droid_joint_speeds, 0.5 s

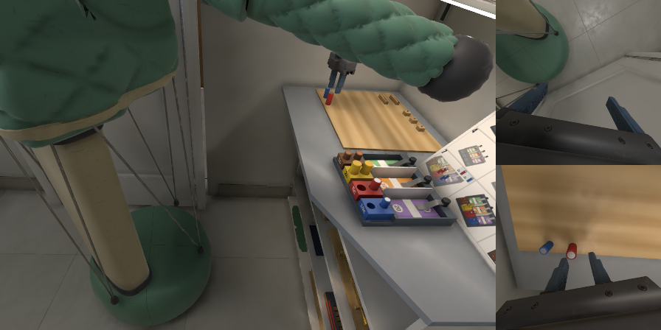R joints 59 60 -74 107 72 -84 78, 709 -364 870, 0 0 -100, -54 -84 0, 38. L joints -67 -12 23 138 17 -73 -25, 14 352 656, 0 0 -100, 0 100 0, 110. Torso joints 736. Base. Camera -295 -707 1306, 61 44 -65, 63 -77 7

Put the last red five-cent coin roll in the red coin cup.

[0.01, -0.06, 0.00, -0.05, -0.01, -0.02, 0.00, 0.65, 0.00, 0.00, 0.00, 0.00, 0.00, 0.00, 0.00, 0.00, 0.000, 0.000, 0.000, 0.000]
